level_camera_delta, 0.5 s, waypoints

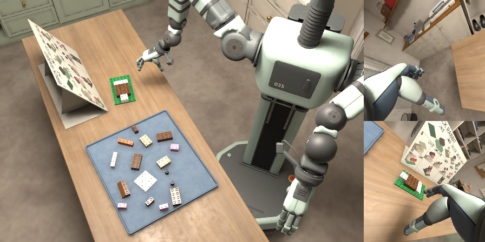R -131 1162 1096, 0 100 1, -100 -1 8, 81, tips 13 -10 104, 20 88 105, 5 89 106, -9 34 56. L 269 890 345, 0 100 0, 41 0 91, 81, tips 13 10 103, 18 -89 104, 3 -89 105, -11 -90 102. Base. Camera 1280, 0 82 58, 100 0 0

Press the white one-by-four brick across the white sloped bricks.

R462512387500500500473t500512501i500480501m501479500r500500501 L500500499 B500500500
